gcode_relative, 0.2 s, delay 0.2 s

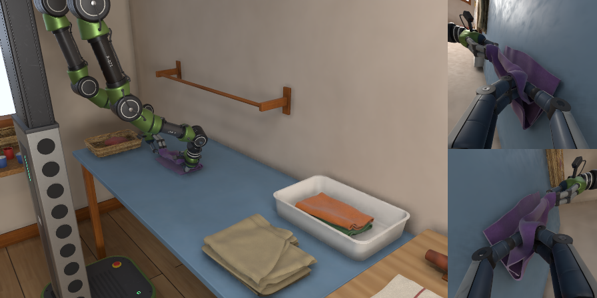R 458 -106 47, 8 84 -53, 22 51 84, 0, tips 0 -5 142, 12 8 144, -12 6 145. L 454 89 47, 8 -85 -52, -22 50 -84, 0, tips 0 8 146, 12 -7 147, -12 -6 147. Base. Camera -388 -1608 811, 54 75 -38, 80 -60 -3

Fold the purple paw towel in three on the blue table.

T1 G91 G1 X-1.1 Y0.4 Z-2.9 A-0.1 B-0.6 C0.4 S0.0
T2 G91 G1 X-0.6 Y-0.1 Z-2.5 A0.1 B-0.9 C-0.4 S0.0
